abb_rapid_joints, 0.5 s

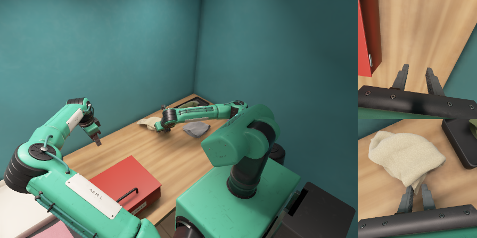R joints 79 44 -84 104 51 -82 77, 683 -232 17, 52 -13 -85, -25 -97 0, 19. L joints 120 22 -127 74 -49 71 -53, 704 142 154, 2 -15 -99, 100 0 1, 37. Torso joints 543. Base. Camera -63 374 841, 56 -56 -61, -69 -72 3
T_ROB_R: MoveAbsJ [79.2,43.9,-84.4,104.0,50.5,-81.6,76.7], vmax, fine, tool0;
T_ROB_R: g_MoveTo 18.9;
T_ROB_L: MoveAbsJ [120.4,22.3,-126.9,74.0,-49.2,71.1,-53.1], vmax, fine, tool0;
T_ROB_L: g_MoveTo 37.0;
Set_torso [543.3];
Set_base [0.0,0.0,0.0];

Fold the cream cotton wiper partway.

T_ROB_R: MoveAbsJ [79.1,43.9,-84.4,103.9,50.5,-81.5,76.7], vmax, fine, tool0;
T_ROB_R: g_MoveTo 8.9;
